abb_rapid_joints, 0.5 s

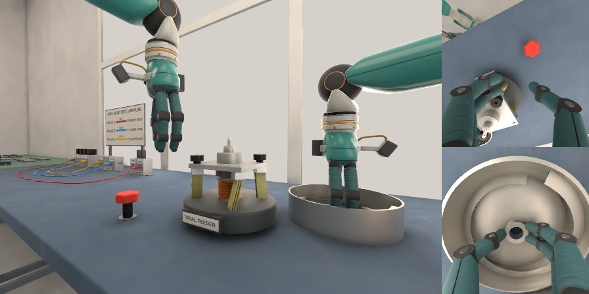R joints 109 57 -79 84 95 -86 -113, 578 -174 20, 0 -1 -100, -96 28 -1, 30, tips 0 -23 144, 12 23 145, -12 23 145. L joints 144 59 -111 88 -58 79 84, 548 157 147, 0 0 -100, 80 59 0, 44, tips 0 31 145, 12 -30 147, -12 -30 146. Torso joints 398. Base. Camera 187 9 146, 99 10 -2, 10 -99 0
T_ROB_R: MoveAbsJ [108.7,57.2,-78.6,84.3,94.9,-85.6,-113.0], vmax, fine, tool0;
T_ROB_R: g_MoveTo 29.5;
T_ROB_R: Set_thumb [0.0,-23.4,144.0];
T_ROB_R: Set_index [11.5,23.4,145.2];
T_ROB_R: Set_middle [-11.5,23.0,145.1];
T_ROB_L: MoveAbsJ [143.6,59.4,-111.0,87.9,-57.9,78.7,84.3], vmax, fine, tool0;
T_ROB_L: g_MoveTo 44.1;
T_ROB_L: Set_thumb [0.0,31.0,145.4];
T_ROB_L: Set_index [11.5,-30.0,146.6];
T_ROB_L: Set_middle [-11.5,-30.4,146.2];
Set_torso [398.3];
Set_base [0.0,0.0,0.0];

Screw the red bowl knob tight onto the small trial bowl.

T_ROB_R: MoveAbsJ [108.6,57.3,-78.8,84.6,94.6,-85.4,-112.7], vmax, fine, tool0;
T_ROB_R: g_MoveTo 14.5;
T_ROB_R: Set_thumb [0.0,4.1,131.7];
T_ROB_R: Set_index [11.5,1.3,138.2];
T_ROB_R: Set_middle [-11.5,2.5,138.3];
T_ROB_L: MoveAbsJ [144.5,66.0,-123.2,93.6,-58.7,69.2,135.8], vmax, fine, tool0;
T_ROB_L: g_MoveTo 45.4;
T_ROB_L: Set_thumb [0.0,31.1,145.5];
T_ROB_L: Set_index [11.5,-30.5,146.6];
T_ROB_L: Set_middle [-11.5,-30.9,146.1];
